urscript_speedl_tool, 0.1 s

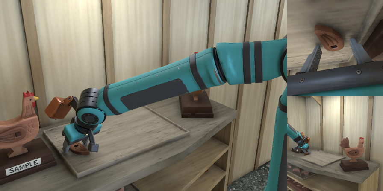R -233 542 881, -39 82 42, -73 0 -68, 64. Camera 565, 0 38 92, 100 1 0

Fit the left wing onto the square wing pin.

speedl(in_tool([0.000, 0.000, 0.000, 0.00, 0.00, 0.00]), a=5)
rq_move(198)
